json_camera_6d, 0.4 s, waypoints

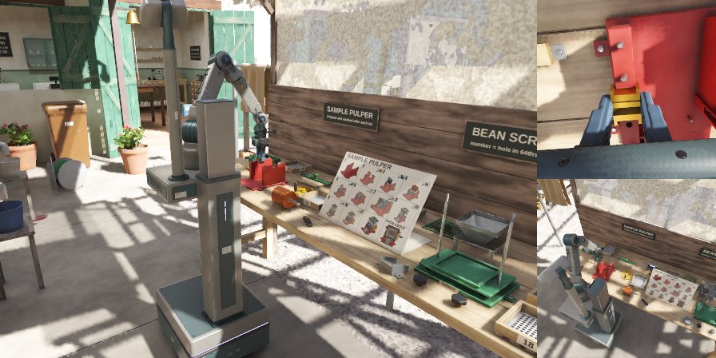R -44 -113 2066, 0 95 31, 57 26 -78, 27. Base. Camera 652, 0 -95 -31
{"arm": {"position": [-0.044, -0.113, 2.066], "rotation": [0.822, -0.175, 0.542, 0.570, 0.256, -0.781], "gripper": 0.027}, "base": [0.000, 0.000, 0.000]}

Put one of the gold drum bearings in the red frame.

{"arm": {"position": [-0.044, -0.101, 2.070], "rotation": [0.821, -0.175, 0.543, 0.570, 0.255, -0.781], "gripper": 0.000}, "base": [0.000, 0.000, 0.000]}
